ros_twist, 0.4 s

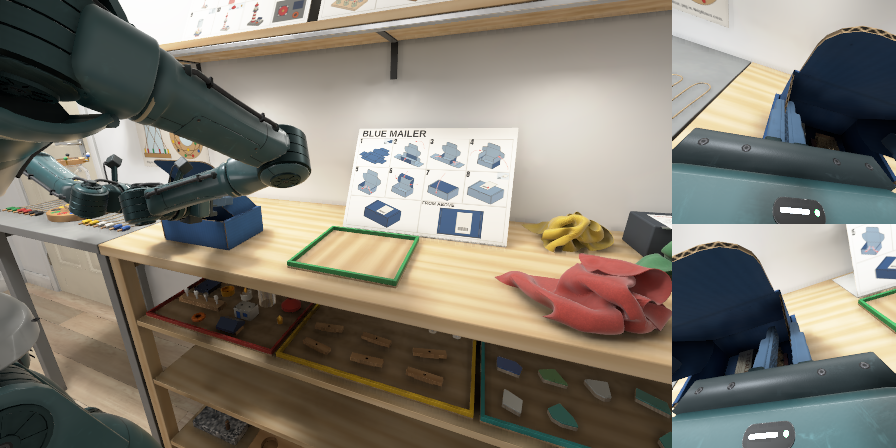R 454 -22 121, 98 -4 -19, -5 -100 -6, 18. L 453 157 122, 98 6 -17, 7 -100 6, 2. Base. Camera -132 -590 321, 86 39 -34, 40 -91 -3

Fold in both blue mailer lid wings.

right_twist: {linear: {x: -0.097, y: 0.012, z: 0.085}, angular: {x: -0.14, y: 1.15, z: 0.19}}
right_gripper: {position: 0.018}
left_twist: {linear: {x: -0.002, y: 0.011, z: 0.000}, angular: {x: 0.00, y: 0.00, z: 0.00}}
left_gripper: {position: 0.000}
cmd_vel: {linear: {x: 0.000, y: 0.000}, angular: {z: 0.000}}
